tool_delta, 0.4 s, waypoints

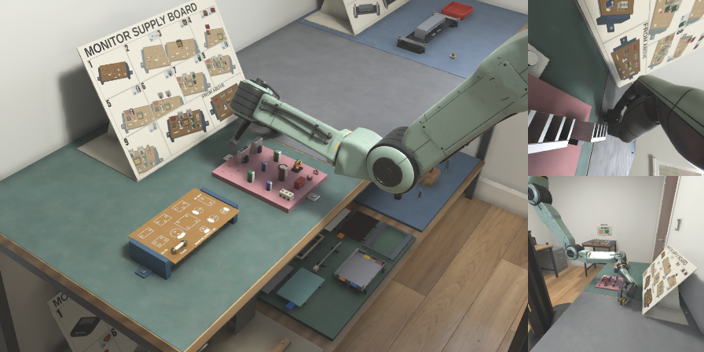R 78 854 1382, 60 70 38, -48 -6 88, 9, tips 19 36 148, 21 76 150, 8 54 76, -13 51 67. Camera 876, 3 59 81, 100 -6 0

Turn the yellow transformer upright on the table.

R501500500500500500511t500491500i499509499m500499503r500499503
